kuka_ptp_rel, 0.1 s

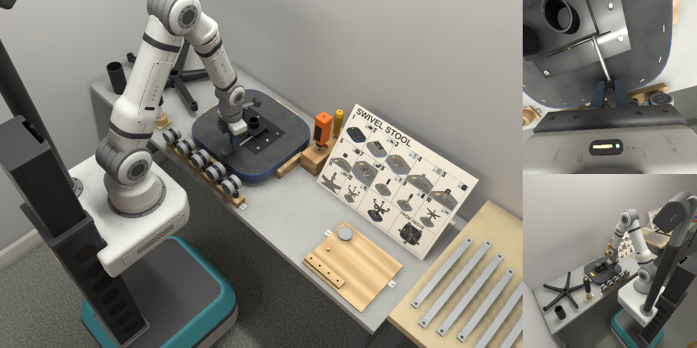R joints -1 29 134 -1 16 15, 435 4 792, 2 -1 -100, -22 -97 0, 17. Torso joints 454. Base. Camera -239 -814 1965, 43 44 -79, 72 -70 0

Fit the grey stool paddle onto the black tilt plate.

PTP_REL {A1 0.00, A2 0.46, A3 -0.05, A4 -0.04, A5 -0.40, A6 0.04}
GRIP(0.0)
